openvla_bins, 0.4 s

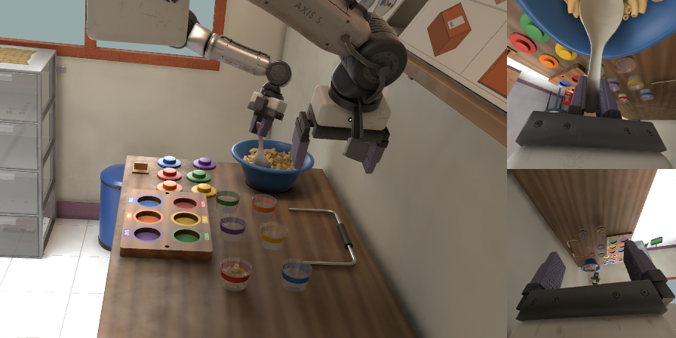R 113 -17 858, -18 74 65, -98 -6 -20, 94. L 15 -111 1754, -34 94 9, 78 34 -52, 18. Base. Camera 775, 13 -91 -39

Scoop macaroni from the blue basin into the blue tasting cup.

128 128 128 128 128 128 255 117 157 131 178 149 96 0 128 128 128
